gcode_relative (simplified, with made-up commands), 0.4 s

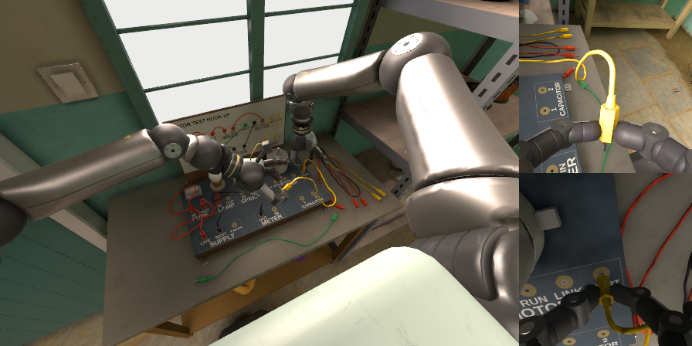R 552 -411 80, -21 -9 -97, -10 -99 11, 5, tips 0 -12 144, 23 78 145, 0 10 146, -23 78 145. L 392 -230 216, -39 -75 -53, -92 36 18, 8, tips 0 16 129, 23 -95 135, 0 -11 130, -23 -96 135. Base. Head -24 49. Camera 127 -33 660, 60 -27 -76, -41 -91 0

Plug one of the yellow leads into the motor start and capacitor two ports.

T1 G91 G1 X0.8 Y0.2 Z-11.6 A0.0 B0.0 C0.0 S0.0
T2 G91 G1 X0.0 Y0.0 Z0.0 A0.0 B0.0 C0.0 S0.0
